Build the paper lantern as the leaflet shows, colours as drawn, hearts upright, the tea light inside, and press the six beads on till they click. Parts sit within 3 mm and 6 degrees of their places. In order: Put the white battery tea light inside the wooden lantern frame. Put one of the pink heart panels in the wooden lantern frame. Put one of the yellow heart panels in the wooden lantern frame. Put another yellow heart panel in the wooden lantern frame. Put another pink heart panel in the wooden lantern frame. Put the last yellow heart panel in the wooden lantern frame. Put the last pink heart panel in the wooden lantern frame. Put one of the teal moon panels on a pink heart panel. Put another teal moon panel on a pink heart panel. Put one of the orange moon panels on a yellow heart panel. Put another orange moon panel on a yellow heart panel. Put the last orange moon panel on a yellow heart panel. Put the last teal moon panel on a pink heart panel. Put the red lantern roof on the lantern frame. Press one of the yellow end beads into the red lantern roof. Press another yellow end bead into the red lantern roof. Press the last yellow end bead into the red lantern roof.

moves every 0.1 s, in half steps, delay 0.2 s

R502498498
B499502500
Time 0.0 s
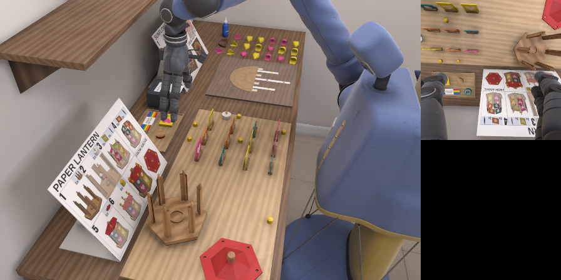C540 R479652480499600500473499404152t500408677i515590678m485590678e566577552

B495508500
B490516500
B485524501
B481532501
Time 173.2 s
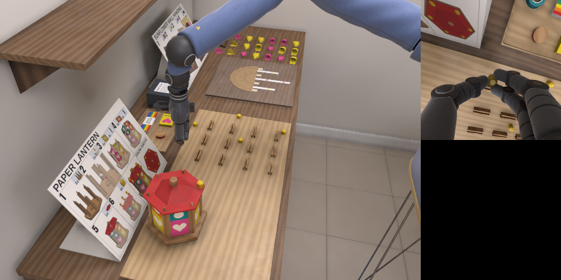C540 R476704495499600507501493600005t500485676i515514678m485510678e567577533

R473438379500490500500
R473438379500488500500
R473440381500488500500
R471438380500490500500e467454386
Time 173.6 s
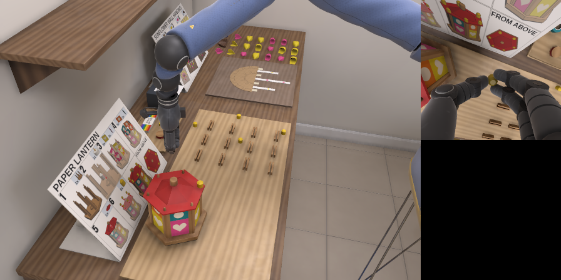C540 R470691469499600507492493599005t500485676i515514678m485510678e559570515

R473440379500490500500e473450379
R473442379502490500500
R475460387502490500500
R476482397500490502500
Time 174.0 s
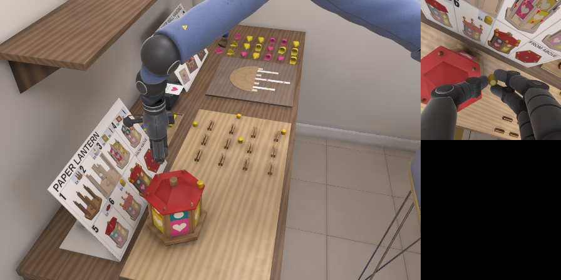C540 R464678443498600508484492598005t500485676i515514678m485510678e553560491

R481516423500492502500
R489542449500496500500
R496550472i500493497
R501544490
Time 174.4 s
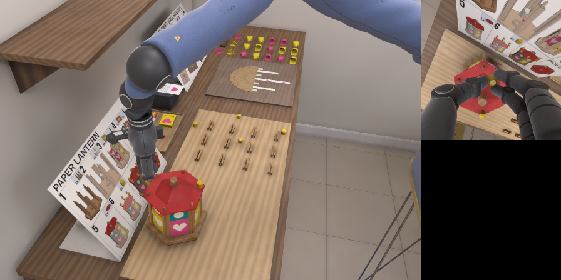C540 R459678424498600509478491597005t500485676i515514678m485510678e549564476

R504524498
R504504500
hold
R502498498
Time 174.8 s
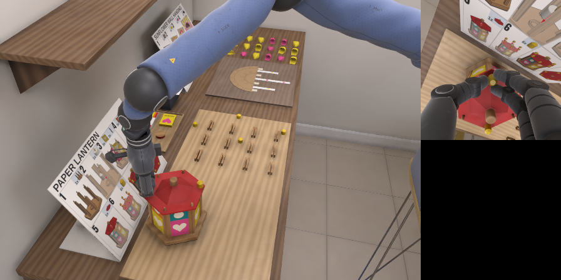C540 R459686422498600508478491597005t500485676i515514678m485510678e547567475

hold
hold
hold
R502500498
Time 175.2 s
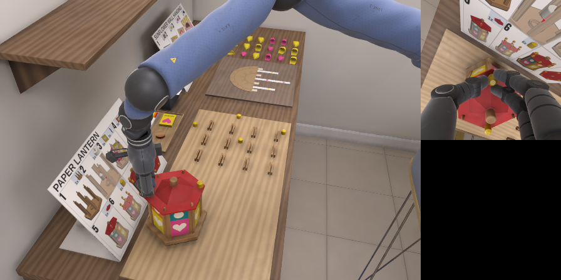C540 R459686422498600508478492597005t500485676i515514678m485510678e547568475

hold
hold
hold
R502500500498500498500
R504504500496498496500
